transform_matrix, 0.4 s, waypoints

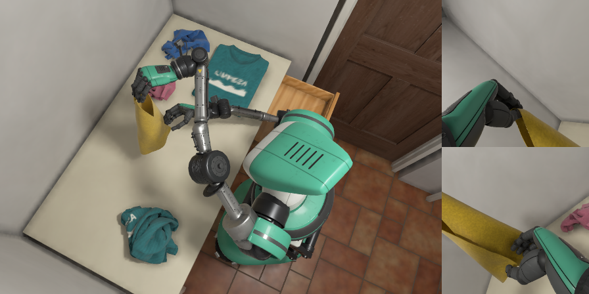R 534 -39 1046, 29 95 -8, 96 -29 -1, 30, tips 15 24 124, 21 69 126, 4 69 125, -13 70 121, -27 72 110. L 582 9 1314, 35 65 -68, -54 -45 -71, 0, tips 15 -42 124, 22 -52 126, 5 -45 124, -13 -47 121, -28 -49 109. Base. Camera 136 351 2187, 15 -32 -93, -89 -45 2
right matrix: 0.033 0.957 0.289 0.534 0.069 -0.291 0.954 -0.039 0.997 -0.012 -0.075 1.046; gripper: 0.030; thumb: 0.015 0.024 0.124; index: 0.021 0.069 0.126; middle: 0.004 0.069 0.125; ring: -0.013 0.070 0.121; little: -0.027 0.072 0.110
left matrix: 0.767 -0.540 0.347 0.582 -0.611 -0.451 0.650 0.009 -0.195 -0.711 -0.676 1.314; gripper: 0.000; thumb: 0.015 -0.042 0.124; index: 0.022 -0.052 0.126; middle: 0.005 -0.045 0.124; ring: -0.013 -0.047 0.121; little: -0.028 -0.049 0.109
base: 0.000 0.000 0.000

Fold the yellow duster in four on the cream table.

right matrix: 0.033 0.956 0.290 0.533 0.068 -0.292 0.954 -0.019 0.997 -0.012 -0.075 1.046; gripper: 0.029; thumb: 0.015 0.024 0.125
left matrix: 0.767 -0.540 0.346 0.582 -0.611 -0.451 0.651 0.009 -0.195 -0.711 -0.676 1.314; thumb: 0.021 -0.078 0.103; index: 0.019 -0.027 0.114; middle: 0.005 -0.036 0.119; ring: -0.013 -0.047 0.122; little: -0.027 -0.049 0.109
